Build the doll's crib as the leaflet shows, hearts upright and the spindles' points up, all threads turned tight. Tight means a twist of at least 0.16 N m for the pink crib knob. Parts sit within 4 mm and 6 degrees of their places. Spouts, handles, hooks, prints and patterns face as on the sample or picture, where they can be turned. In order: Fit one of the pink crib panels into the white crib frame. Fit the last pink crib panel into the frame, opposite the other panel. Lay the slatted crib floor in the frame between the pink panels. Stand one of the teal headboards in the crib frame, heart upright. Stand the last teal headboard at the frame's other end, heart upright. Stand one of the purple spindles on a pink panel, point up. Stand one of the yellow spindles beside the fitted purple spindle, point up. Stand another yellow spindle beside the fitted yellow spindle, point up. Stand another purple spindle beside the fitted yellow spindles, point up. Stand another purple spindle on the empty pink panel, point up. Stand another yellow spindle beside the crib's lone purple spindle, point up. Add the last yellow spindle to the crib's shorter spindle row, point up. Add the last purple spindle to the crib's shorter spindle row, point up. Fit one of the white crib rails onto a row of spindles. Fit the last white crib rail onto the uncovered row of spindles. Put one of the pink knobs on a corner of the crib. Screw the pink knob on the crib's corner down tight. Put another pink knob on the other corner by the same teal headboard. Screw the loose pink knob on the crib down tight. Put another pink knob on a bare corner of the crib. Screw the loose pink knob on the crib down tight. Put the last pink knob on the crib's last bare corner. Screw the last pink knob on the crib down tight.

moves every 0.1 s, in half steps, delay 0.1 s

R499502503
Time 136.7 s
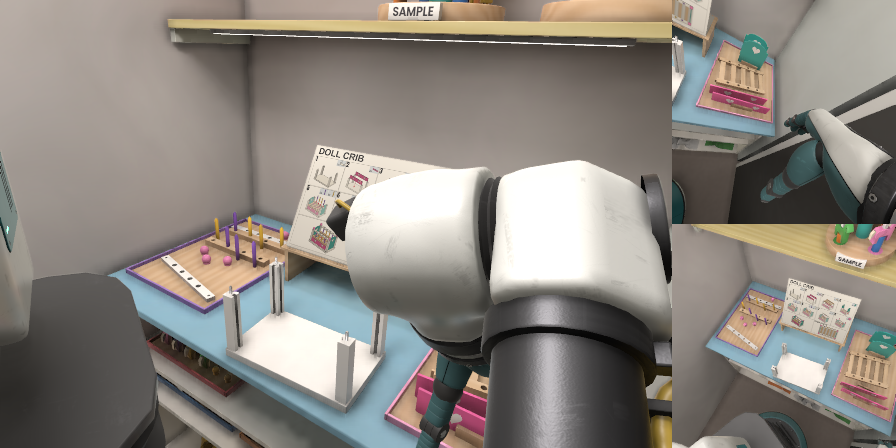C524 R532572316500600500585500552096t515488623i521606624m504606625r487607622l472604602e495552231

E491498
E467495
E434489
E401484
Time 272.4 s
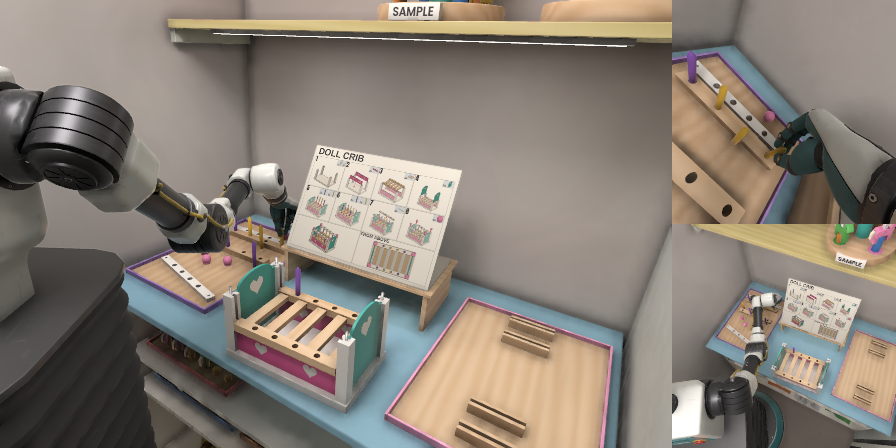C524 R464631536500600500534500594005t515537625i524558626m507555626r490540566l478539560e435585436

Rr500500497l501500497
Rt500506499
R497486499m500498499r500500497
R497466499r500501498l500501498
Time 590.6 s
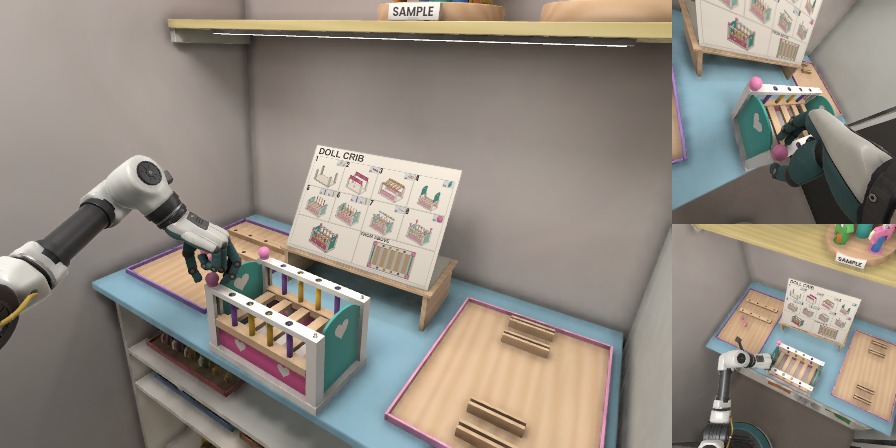C524 R443605426500600500599500510038t515521625i524573626m507573626r490540566l479539559e392575350

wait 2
Rt500504499i500498499m500498499
Rt501510498i499495499m500495498r500500498l500500499
Rt500504499i500498499m500498499r500501500l501500500
Rt500509498i500496499m499496499r500500498l500501499
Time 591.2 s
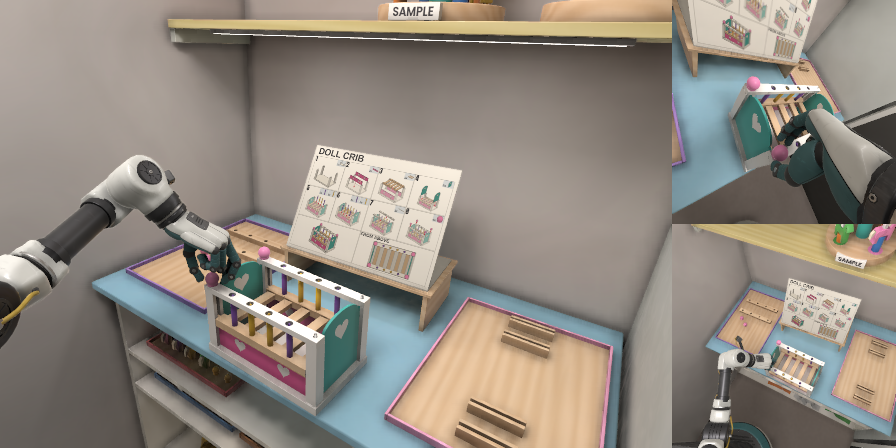C524 R443605427500600500600500510028t516527623i523569625m507570624r490540565l479539559e392575350

Rt501514497i500493499m499493499r500500497l501500497
Rt501516496i499492499m499492498r500500497
Rt501515496i499493499m500493498r500500497l501500497
Rt499493502i500505502m501504502r500500502l500500502
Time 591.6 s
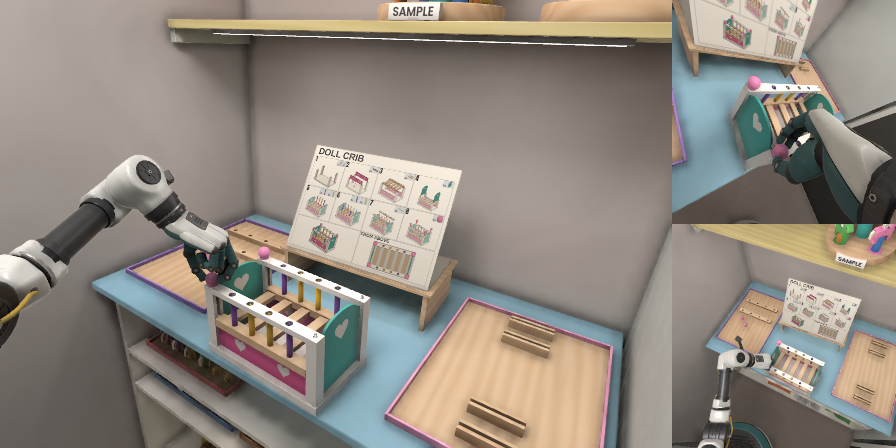C524 R443605427500600500600500510019t516531623i523564624m506565624r490540562l479539556e392575350

Rt499491502i501506502m501505502r500501503
Rt499490502i501507502
Rt500495501i500502500r500500502l500500502
Rt501500500m499500500
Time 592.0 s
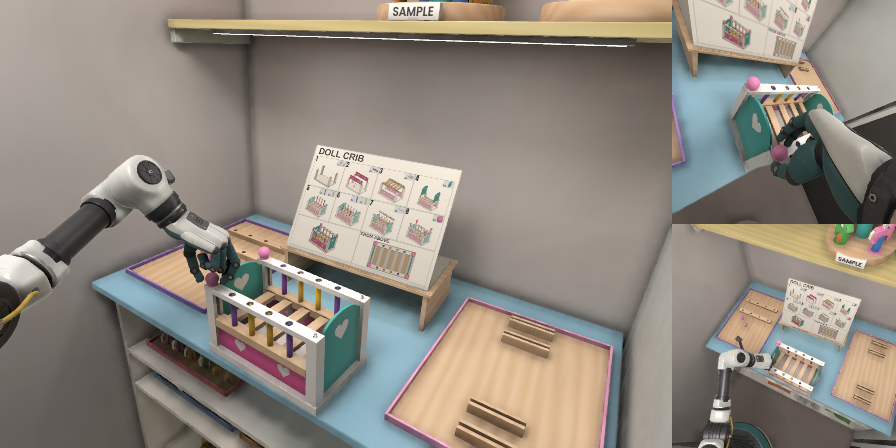C524 R443605427500600500600500510033t515522625i523570626m506570625r490540566l479539559e392575350

Rt500502499i500498499m500499500
Rt500509499i500494500m500495500
Rt500507500m500495500
R499500499t500505500i500495500m500495500
Rt500499500i500494500m500495500
R500502497i500494500m500494500
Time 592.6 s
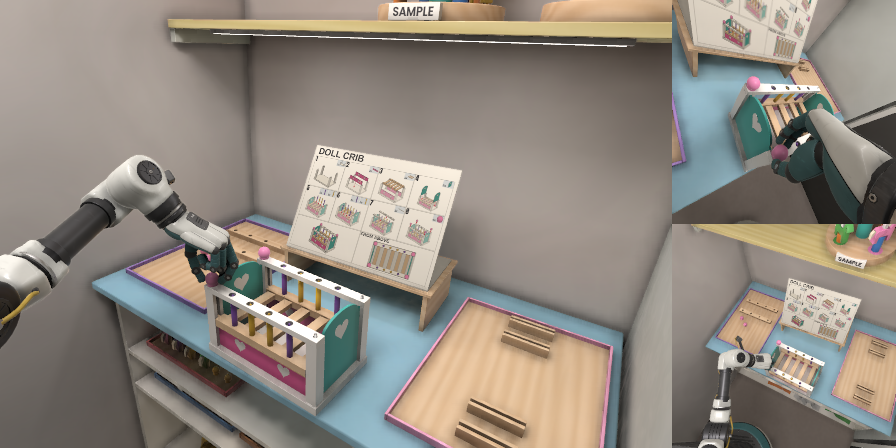C524 R443605427500600500600500510022t515527625i524564626m506565626r490540566l479539560e392575350

Rt500503499i500499499m500499499
Rt501512497i499497498m500497498r500500499l500500499
Rt501520495i499495498m500495497r500500497l500500497
Rt502523493i498491497m499491496l501500497
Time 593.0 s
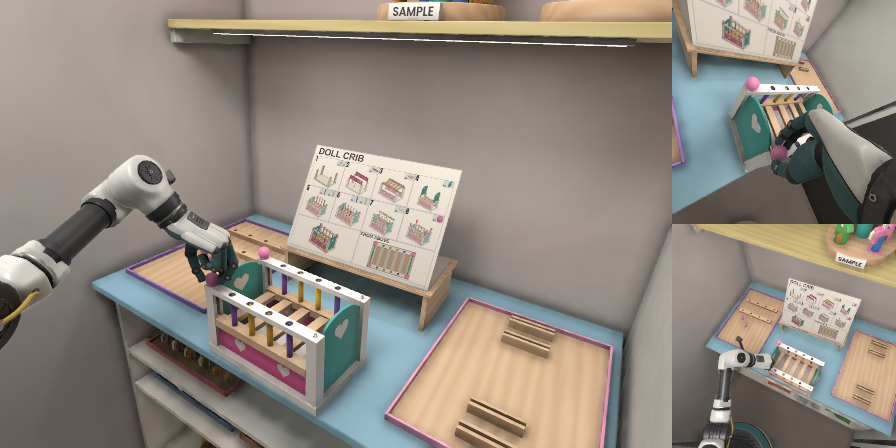C524 R443605426500600500600500510020t515528624i524563625m506563625r490540565l479539559e392575350

R506502498r500500497
R513502497i498490497m499490496r500500497l501501497
R517502495
R522502494t501521493m500492497r500500497
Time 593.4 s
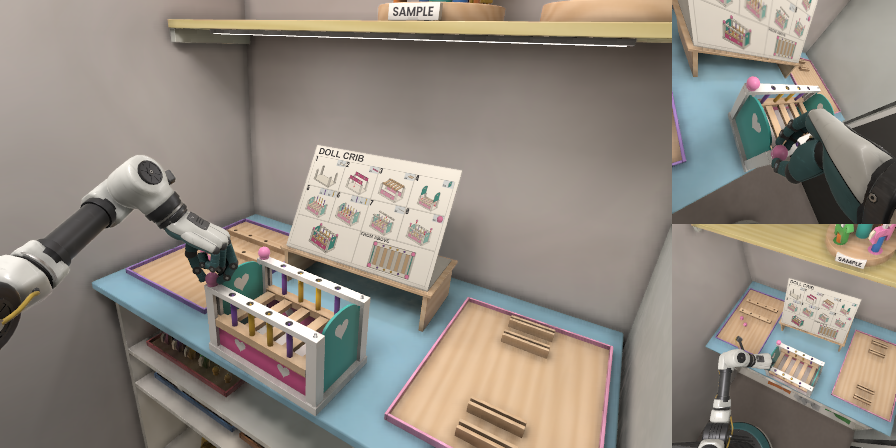C524 R444605426499600500599501510018t515528624i523561625m506562625r490540562l479540555e393575350

R523502493m500493497r500500497l500500498
R524502494
R522502494
R520502496i499493497r500501498l500501498
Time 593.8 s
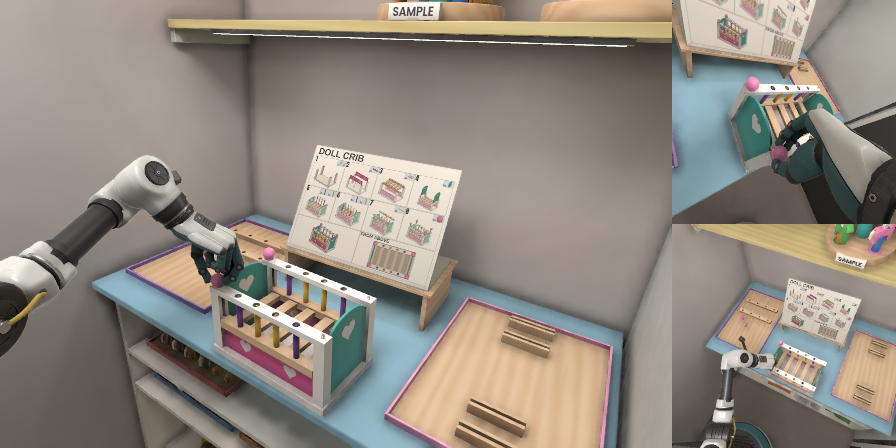C524 R448605426499600500600501510018t515528624i523560625m506561625r490540559l479540553e396576349

R520502496
R519502497
R513502497i499493498r499501499l500501499
R506502498
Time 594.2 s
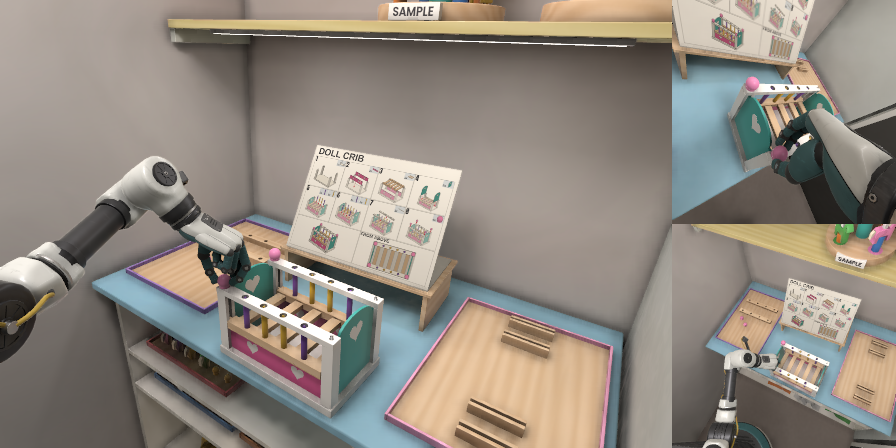C524 R451605425499600500600501510018t515528624i523561625m506561625r491541557l479541551e398576349

hold
Rt501523493r500502499
hold
hold
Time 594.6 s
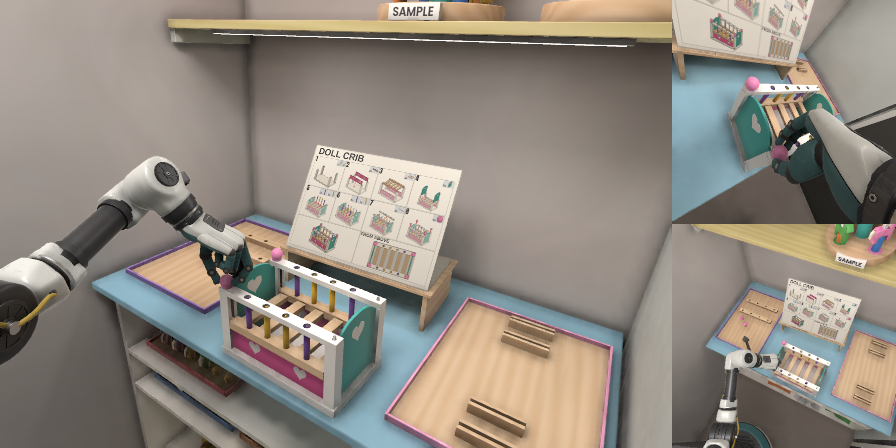C524 R451605425500600500600500510018t515529624i524561625m506562625r490543556l478542551e398576349

hold
hold
hold
hold
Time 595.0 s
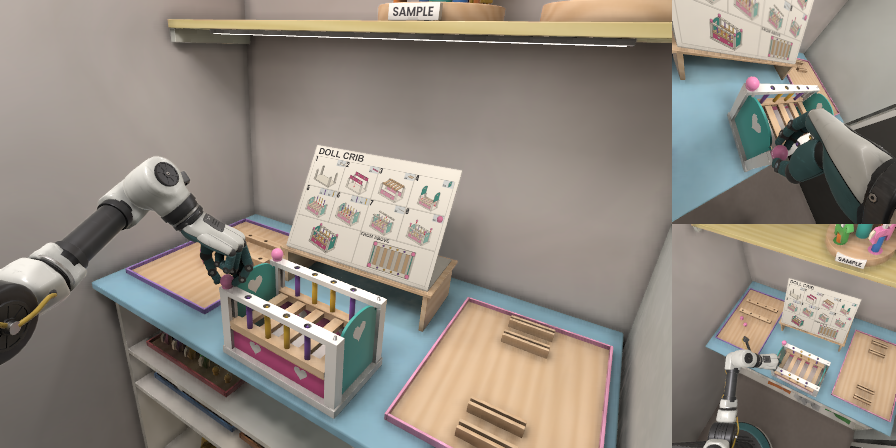C524 R451605425500600500600500510018t515529624i524562625m506563625r490543556l478542551e398576349

hold
hold
R499502499500534500500t502524492i498489496m500490496
R499502499500562500500t502528489i498487495m500488495
R499502499499554499500
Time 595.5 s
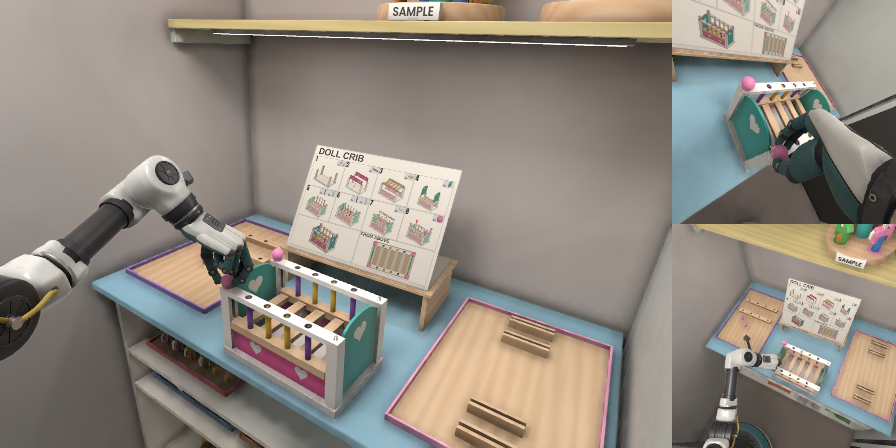C524 R451605425500600501600500490017t512530624i524561625m506563625r490543556l478542551e398573353

Rt506528490m499487495
Rt508525491i498491497m499488495
Rt509527490i498490496m499486494
Rt510528489i497489496
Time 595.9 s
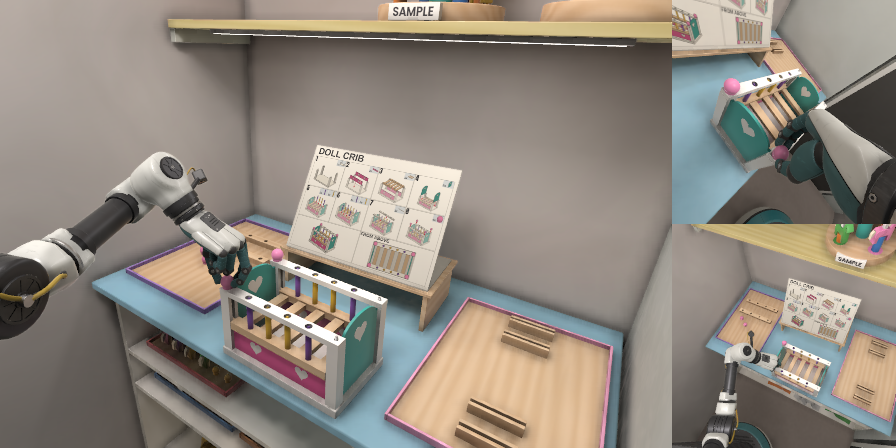C524 R451605425501600500598499480016t510530624i524560625m507564625r490543556l478542551e399571355

hold
R497502500501512501500t511529489m499485494
R497502500501530501500i498488496
R497502500500534500500m499485493
Rt513529489m498484493
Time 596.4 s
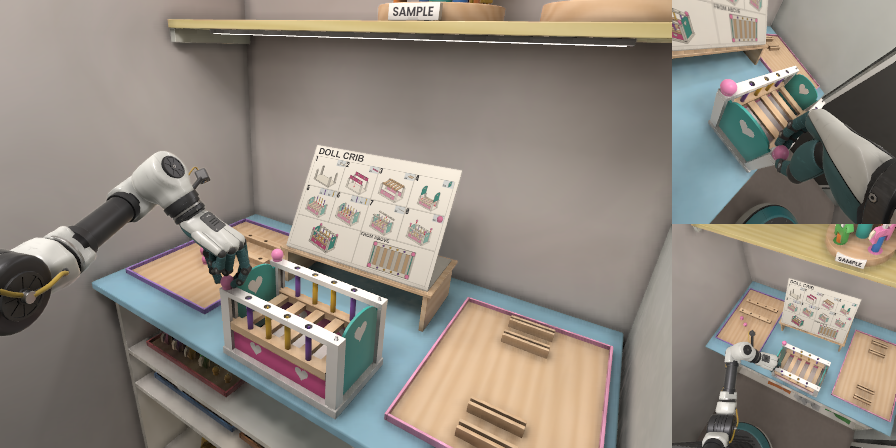C524 R451605425500600500595500469016t509531624i524559625m507564626r490543556l478542551e399568358

R497502500500508500500
Rt516529489
hold
R499502499500506500500t517529488
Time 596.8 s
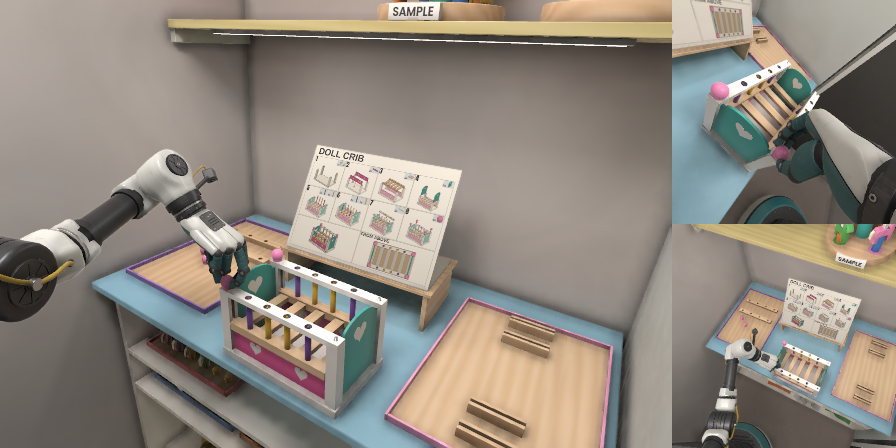C524 R451605425500600500593500464015t508531624i524559625m506564625r490543556l478542551e400568359

R499502499500522500500
R499502499500534500500
R499502499500528500500
R499502499500514500500t518529488i496488495
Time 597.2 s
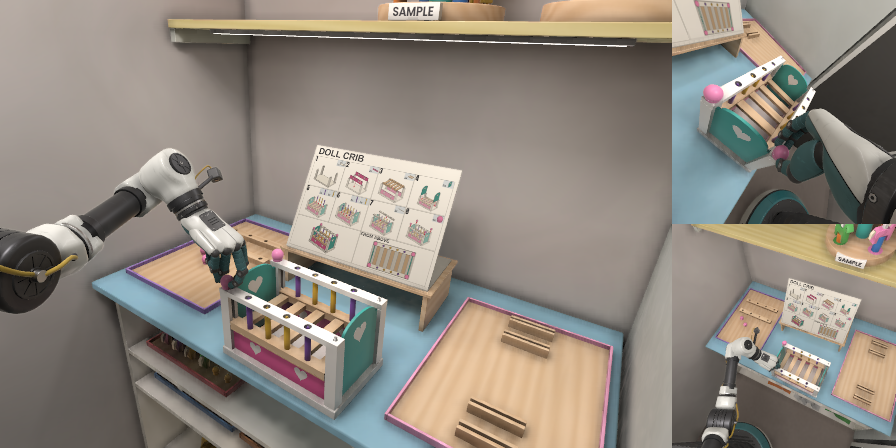C524 R451605425500600500587500451015t509531624i525559625m505564625r490543556l478542551e401564362

hold
hold
R499502499500522500500t519530487
R497502497500538500500
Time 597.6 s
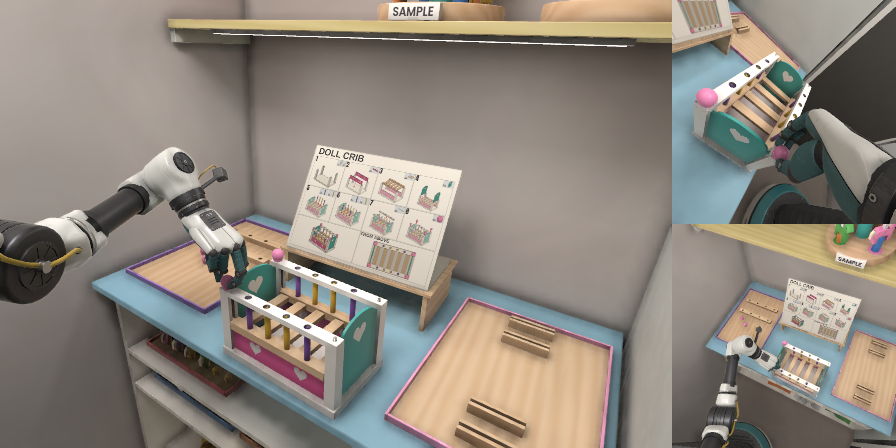C524 R451605425500600500586500448016t510531624i523560625m505563625r490543556l478542551e401563364

R499502499500532500500
hold
hold
hold
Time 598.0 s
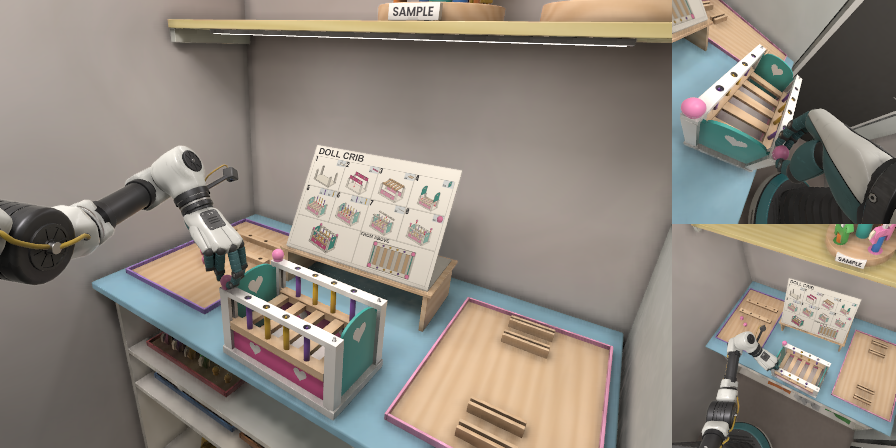C524 R451605425500600500576500435015t510531624i523559625m505563625r490543556l478542551e403560367

Rt511516496i499494498m500492497
Rt499500500i500499500m500499500
Rt500498500i500502500m500502500
R496502498t501496500i500505500m500504500
Rt504492500i500510500m500509500r500499502l500499501
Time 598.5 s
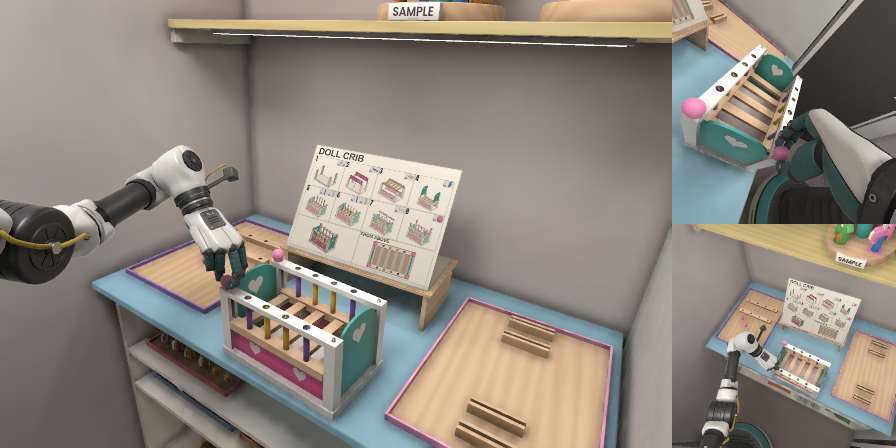C524 R452605425500600500576500435019t508528624i524560625m505565626r490543556l478542551e403559367

Rt506492500i500511500m500509500r500496503l501497503
Rt505495500m501504499r500499505l501498505
Rt503499500i500503500m501499499r500499504l500499504
Rm501498500r500501505l500500503
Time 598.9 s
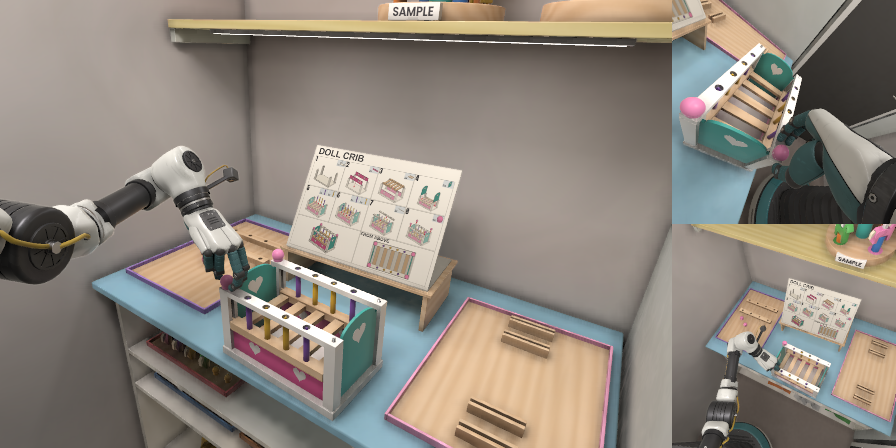C524 R451605425500600500576500435036t514521624i524572625m506573625r490541560l479539554e403559367

Rr500499505l500501503
Rt501501500
Rr500500502l500500502
Rr500500501
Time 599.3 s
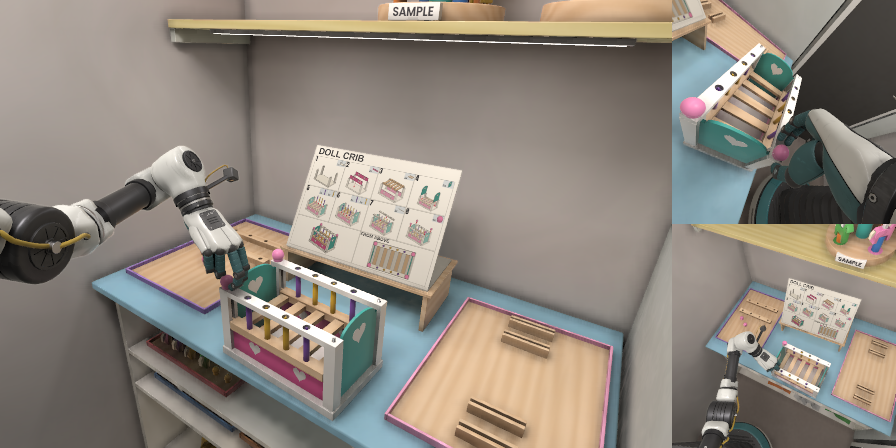C524 R451605425500600500576500435034t515522624i524571625m506571625r490540565l478540558e403559367

R499498499t500498500i500502500m500502500
R499480499l501500501
R499462499500496500500
R499458499500484500500
R501468499499470499500
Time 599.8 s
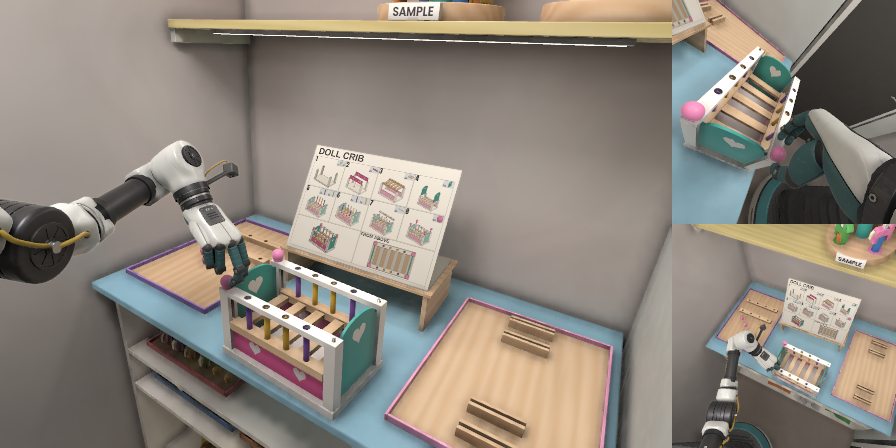C524 R451600425500600500577500436038t515520624i524573625m507573625r490540566l479539559e402560366

R503480497499462499500
R503482497500460497500
R501486499500460497500
R501488499500460497500
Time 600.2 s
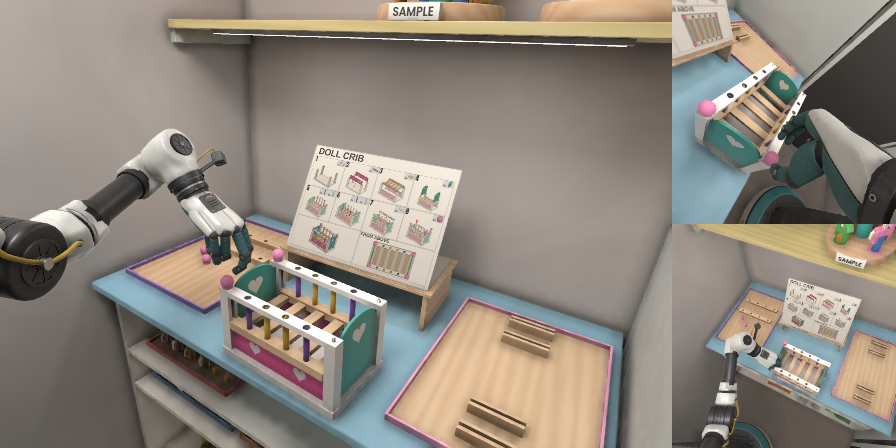C524 R452596425501600500590499457038t515520624i524573625m507573625r490540566l479540559e400565361

R504490499500460497500
R504492499500460497500
R504492499500460497500
R504492499501460499500
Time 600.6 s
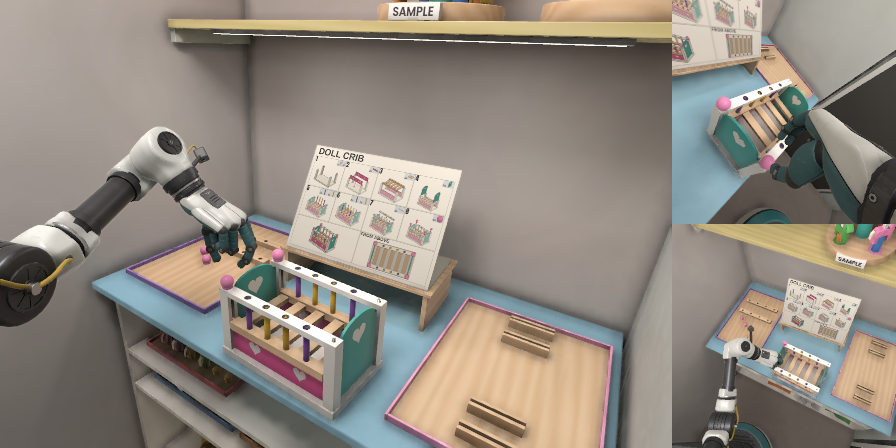C524 R453594425503600500599497483038t515520624i524573625m507573625r490540566l479540559e399570356

R504492499501460499500
R504494499501460499500
R503496500501460499500
R503496500501460499500
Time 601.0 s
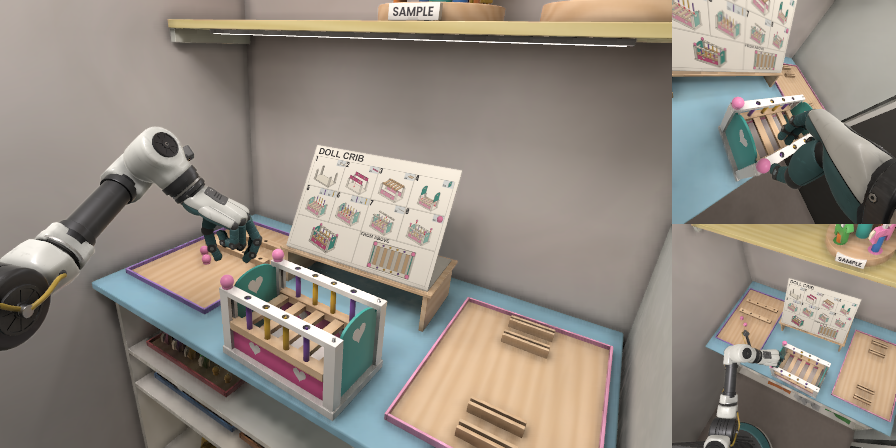C524 R455592425503600502599497511038t515520624i524573625m507573625r490540566l479540559e400574351

R504496499501460499500
R506496500501460499500
R506498500501460499500
R506500500500460500500
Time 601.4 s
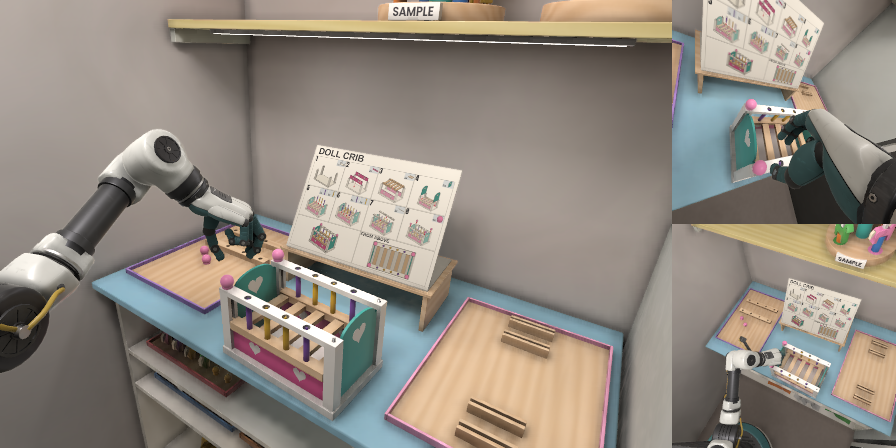C524 R456591425503600503593496537038t515520624i524573625m507573625r490540566l479540559e403577346

R506502500500460500500
R507504502500460500500
R507506502500460500500
R506508500500462500500
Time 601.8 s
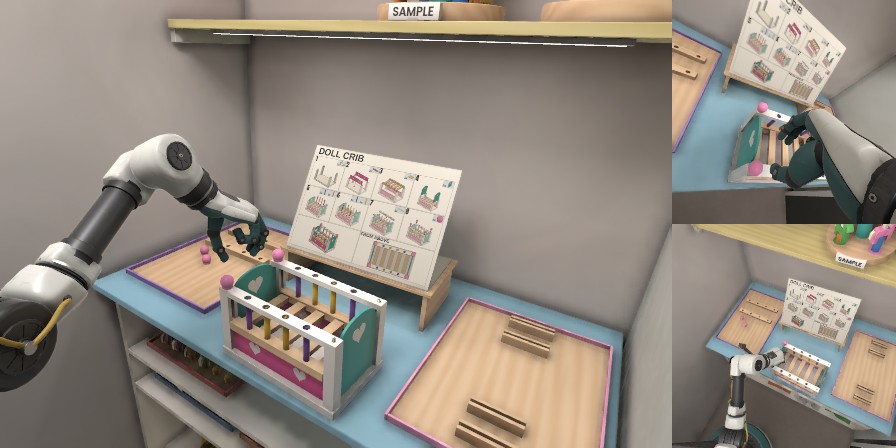C524 R457591425502600504579496561038t515520624i524573625m507573625r490540566l479540559e409579342

R503508500501470501500
R501508501501478501500
R500506500500488500500
hold
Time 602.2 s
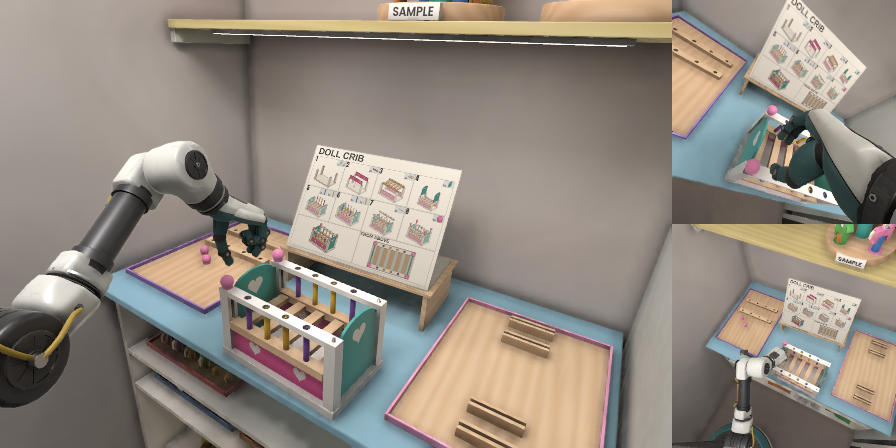C524 R458593426501600504566496575038t515520624i524573625m507573625r490540566l479540559e413579338

R497500500
hold
hold
B502499502
B507496509
